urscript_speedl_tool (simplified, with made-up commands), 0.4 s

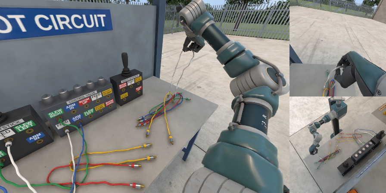R 230 168 644, -17 89 41, 92 0 39, 0, tips 17 42 107, 19 51 108, 7 45 63, -10 43 56, -22 42 51. Base. Head -42 36. Camera 537, 0 59 81, 100 0 0

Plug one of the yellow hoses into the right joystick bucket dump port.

speedl(in_tool([-0.065, 0.122, 0.094, -0.01, -0.04, 0.00]), a=5)
rq_move(255)
set_thumb([0.000, 0.000, 0.000])
set_index([0.000, 0.000, 0.000])
set_middle([0.000, 0.000, 0.000])
set_ring([0.000, 0.000, 0.000])
set_little([0.000, 0.000, 0.000])
set_base([0.000, 0.000, 0.000])
set_head([0.00, 0.00])
